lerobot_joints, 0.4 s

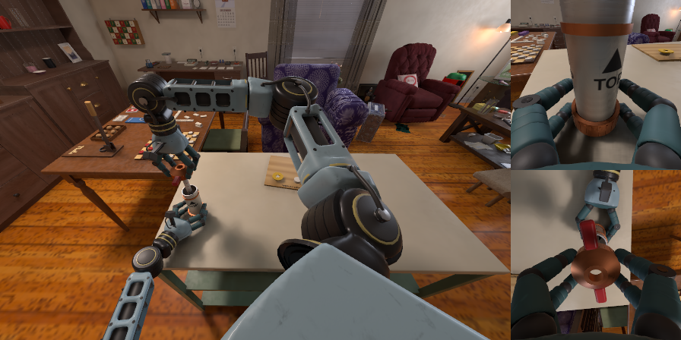R joints 111 48 -102 92 -76 93 -166, 507 -239 225, 0 0 -100, 88 48 0, 44, tips 19 -30 130, 19 30 131, -19 30 131, -19 -31 131. L joints 30 -8 -49 58 96 -26 7, 507 -238 33, 32 -93 -17, -95 -32 0, 53, tips 19 35 131, 19 -34 131, -19 -36 131, -19 36 131. Torso joints 665. Base. Head -53 42. Camera 103 -69 571, 44 -59 -68, -80 -60 0
{"right_j1.pos": 111.2, "right_j2.pos": 48.4, "right_j3.pos": -102.1, "right_j4.pos": 92.0, "right_j5.pos": -76.1, "right_j6.pos": 93.2, "right_j7.pos": -166.0, "right_grip.pos": 39, "right_thumb_x.pos": 19.3, "right_thumb_y.pos": -30.1, "right_thumb_z.pos": 130.1, "right_index_x.pos": 18.6, "right_index_y.pos": 30.1, "right_index_z.pos": 130.6, "right_middle_x.pos": -18.6, "right_middle_y.pos": 30.3, "right_middle_z.pos": 130.7, "right_ring_x.pos": -18.6, "right_ring_y.pos": -30.6, "right_ring_z.pos": 130.7, "left_j1.pos": 29.6, "left_j2.pos": -8.0, "left_j3.pos": -49.2, "left_j4.pos": 58.4, "left_j5.pos": 96.3, "left_j6.pos": -25.5, "left_j7.pos": 7.5, "left_grip.pos": 48, "left_thumb_x.pos": 18.6, "left_thumb_y.pos": 35.1, "left_thumb_z.pos": 131.1, "left_index_x.pos": 18.6, "left_index_y.pos": -34.4, "left_index_z.pos": 130.9, "left_middle_x.pos": -18.6, "left_middle_y.pos": -36.2, "left_middle_z.pos": 131.3, "left_ring_x.pos": -18.6, "left_ring_y.pos": 36.1, "left_ring_z.pos": 131.3, "t1.pos": 665.3, "forward.pos": 0.0, "left.pos": 0.0, "turn_left.pos": 0.0, "pan.pos": -53.5, "tilt.pos": 42.5}

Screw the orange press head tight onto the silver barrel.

{"right_j1.pos": 109.6, "right_j2.pos": 48.7, "right_j3.pos": -102.4, "right_j4.pos": 92.5, "right_j5.pos": -77.1, "right_j6.pos": 91.7, "right_j7.pos": -169.5, "right_grip.pos": 26, "right_thumb_x.pos": 18.5, "right_thumb_y.pos": -13.0, "right_thumb_z.pos": 126.0, "right_index_x.pos": 20.6, "right_index_y.pos": 2.2, "right_index_z.pos": 121.6, "right_middle_x.pos": -16.6, "right_middle_y.pos": 2.3, "right_middle_z.pos": 121.7, "right_ring_x.pos": -16.6, "right_ring_y.pos": -2.6, "right_ring_z.pos": 121.7, "left_j1.pos": 29.6, "left_j2.pos": -8.0, "left_j3.pos": -49.2, "left_j4.pos": 58.4, "left_j5.pos": 96.3, "left_j6.pos": -25.5, "left_j7.pos": 7.4, "left_grip.pos": 48, "left_thumb_x.pos": 18.6, "left_thumb_y.pos": 35.3, "left_thumb_z.pos": 131.1, "left_index_x.pos": 18.6, "left_index_y.pos": -35.3, "left_index_z.pos": 130.9, "left_middle_x.pos": -18.6, "left_middle_y.pos": 3.9, "left_middle_z.pos": 118.2, "left_ring_x.pos": -18.6, "left_ring_y.pos": -4.7, "left_ring_z.pos": 118.2, "t1.pos": 665.3, "forward.pos": -0.2, "left.pos": -0.1, "turn_left.pos": 0.0, "pan.pos": -53.4, "tilt.pos": 42.5}
